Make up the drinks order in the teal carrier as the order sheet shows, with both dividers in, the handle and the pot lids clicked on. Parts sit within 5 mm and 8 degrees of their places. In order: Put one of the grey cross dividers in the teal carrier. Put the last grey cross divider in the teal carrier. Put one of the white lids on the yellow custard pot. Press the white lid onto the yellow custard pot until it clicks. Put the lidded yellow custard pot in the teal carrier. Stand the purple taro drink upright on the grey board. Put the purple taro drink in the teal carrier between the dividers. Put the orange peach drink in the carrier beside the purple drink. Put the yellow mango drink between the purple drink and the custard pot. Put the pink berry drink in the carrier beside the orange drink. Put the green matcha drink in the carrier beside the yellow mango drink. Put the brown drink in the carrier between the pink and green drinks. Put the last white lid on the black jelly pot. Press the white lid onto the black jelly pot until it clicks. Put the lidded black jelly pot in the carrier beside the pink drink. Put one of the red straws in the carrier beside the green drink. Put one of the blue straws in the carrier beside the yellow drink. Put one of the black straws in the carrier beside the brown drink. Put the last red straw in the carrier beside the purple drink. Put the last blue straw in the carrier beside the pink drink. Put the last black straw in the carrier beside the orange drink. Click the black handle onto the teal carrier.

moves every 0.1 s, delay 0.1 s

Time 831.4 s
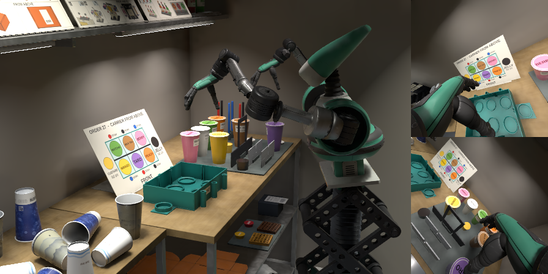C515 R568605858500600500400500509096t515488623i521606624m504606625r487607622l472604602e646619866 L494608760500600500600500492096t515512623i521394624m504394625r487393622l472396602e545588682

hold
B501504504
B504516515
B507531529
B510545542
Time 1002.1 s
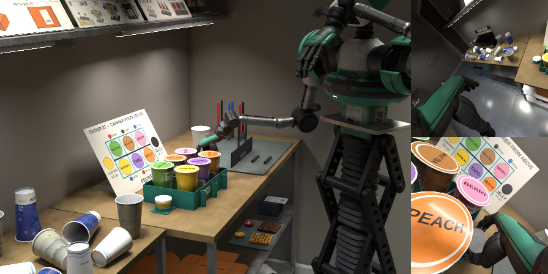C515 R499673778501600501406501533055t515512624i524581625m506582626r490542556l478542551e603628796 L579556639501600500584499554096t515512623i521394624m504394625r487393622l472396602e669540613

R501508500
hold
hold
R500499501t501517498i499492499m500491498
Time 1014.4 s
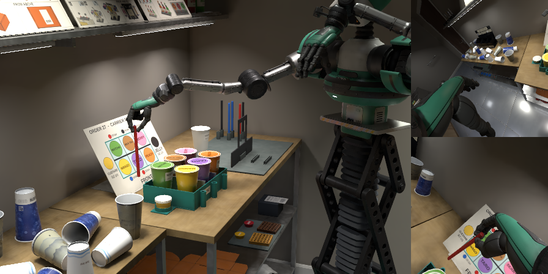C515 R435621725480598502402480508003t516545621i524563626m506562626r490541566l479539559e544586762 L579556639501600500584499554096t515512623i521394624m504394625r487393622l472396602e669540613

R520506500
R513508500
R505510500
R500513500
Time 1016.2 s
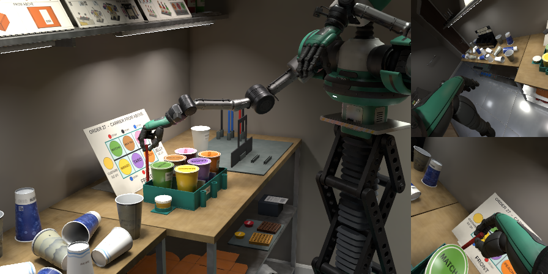C515 R445640724477597503403477507003t516544621i524563626m506563626r490541566l479539559e552601767 L580556639501600500584499554096t515512623i521394624m504394625r487393622l472396602e669540613

R500487500t500498500i500502500m500502500e497497504
R501479500t500497500i500503500m500503500
R501476500t500492501i500505499m500505499
R500478500t500488502m500505499
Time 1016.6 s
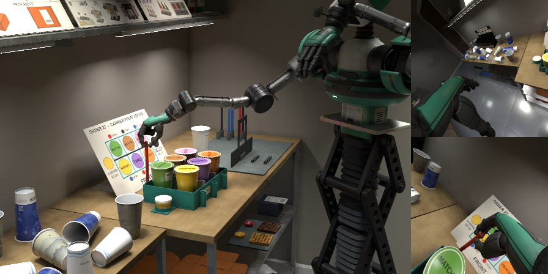C515 R445635724477597503403477507008t516542621i524566626m506565627r490541566l479539559e551600768 L580556639501600500584499554096t515512623i521394624m504394625r487393622l472396602e669540613

R500486501t499488502m500503499
Rt499491502m500501500
R500500500t500494501i499500500
Rt500496501m500499500
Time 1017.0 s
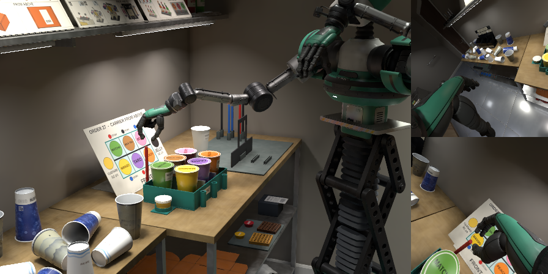C515 R445629724477597503403477507026t515529623i524569625m506570626r490541566l479539559e550599769 L580556639501600500584499554096t515512623i521394624m504394625r487393622l472396602e669540613

B500499499
B498497489
B495494472
B493491455
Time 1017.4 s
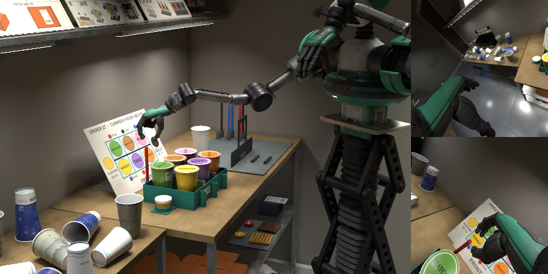C515 R445629729477597504403477509029t515525624i523569625m506569626r490541566l479539559e552599773 L578557641501600501585499552096t515512623i521394624m504394625r487393622l472396602e665540614

B492488446
B492488446
B493490454
B495494471
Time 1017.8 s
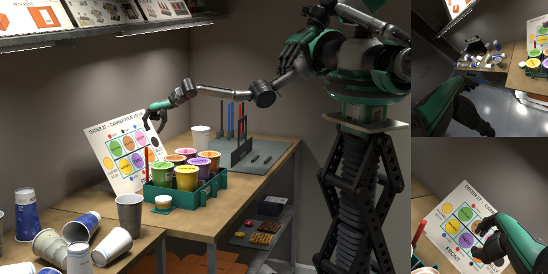C515 R446629761478597507405477522029t515525624i523569625m506569626r490541566l479539559e557599788 L566556656501600500591499541096t515512623i521394624m504394625r487393622l472396602e651540617

hold
hold
hold
hold
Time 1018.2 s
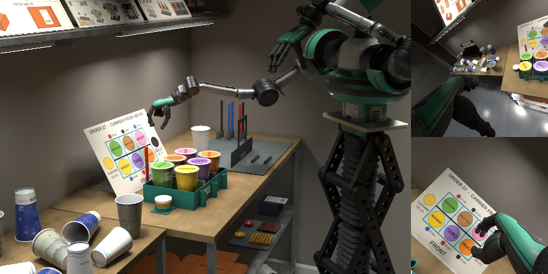C515 R448629772478597507406477527029t515525624i523569625m506569626r490541566l479539559e560599794 L563556662501600500593499536096t515512623i521394624m504394625r487393622l472396602e645540618

hold
hold
hold
hold
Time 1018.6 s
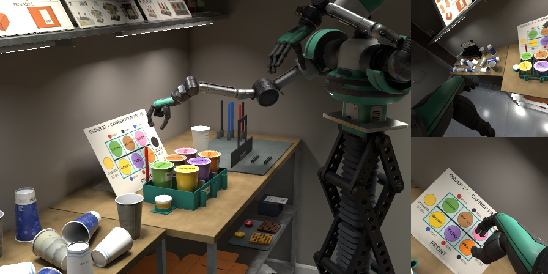C515 R448629772478597508406477527029t515525624i523569625m506569626r490541566l479539559e560599794 L563556662501600500593499536096t515512623i521394624m504394625r487393622l472396602e645540618

hold
hold
R502492506
R504484516500501500500
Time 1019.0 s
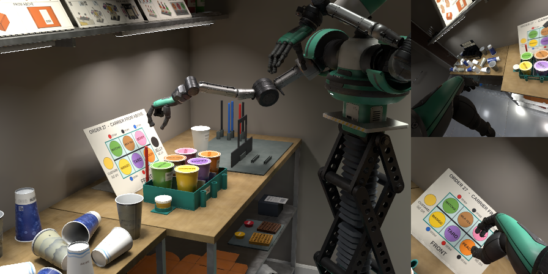C515 R448629772478597508406477527029t515525624i523569625m506569626r490541566l479539559e560599794 L563556661501600500593499536096t515512623i521394624m504394625r487393622l472396602e646540618

R509482534499503499500
R514485550499504497500
R518488559498505495500
R519491561498505494500
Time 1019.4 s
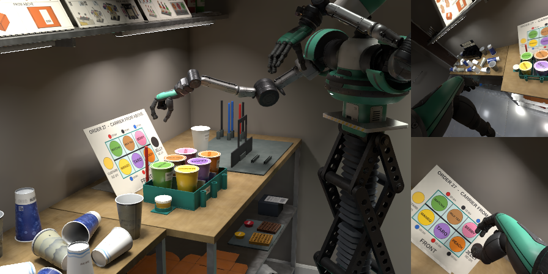C515 R451623785480598508407479530029t515525624i523569625m506569626r490541566l479539559e562601802 L563556661501600500593499536096t515512623i521394624m504394625r487393622l472396602e645540618

R520493562498506493500
R521495562497506492500
R523496562497505492500
R524497561497505493500
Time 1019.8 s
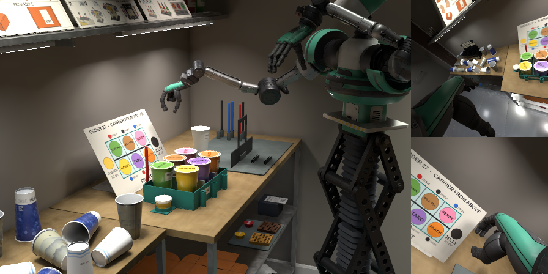C515 R461620814491600505409490540029t515525624i523569625m506569626r490541566l479539559e568601819 L563556661501600500593499536096t515512623i521394624m504394625r487393622l472396602e646540618

R525497561497505493500
R526497560497505494500
R528498559498506495500
R529499558499506496500
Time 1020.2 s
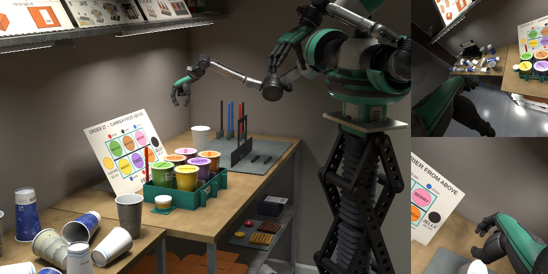C515 R473619839500600500411500546029t515525624i523569625m506569626r490541566l479539559e575600830 L563556661501600500593499536096t515512623i521394624m504394625r487393622l472396602e646540618

R530499558499506498500
R532499557500506500500
R533499556501505501500
R534500555502505502500
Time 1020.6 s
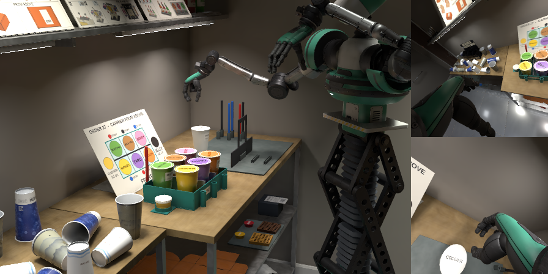C515 R484619860502600499415502553029t515525624i523569625m506569626r490541566l479539559e582600837 L563556661501600500593499536096t515512623i521394624m504394625r487393622l472396602e646540618

R535501555503506503500
R536502554503506504500
R537502553504506504500
R539503552504506504500
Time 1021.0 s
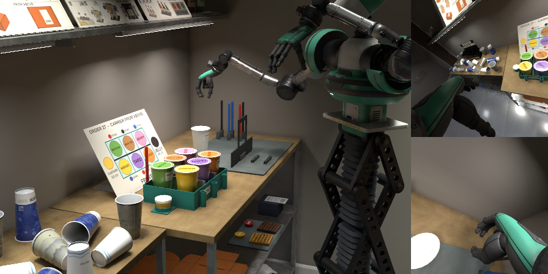C515 R500619886497600502420496560029t515525624i523569625m506569626r490541566l479539559e596604843 L563556661501600500593499536096t515512623i521394624m504394625r487393622l472396602e646540618

R540504551504506504500
R540506550503505503500e522503505
R537507547502505502500
R533509541501505501500
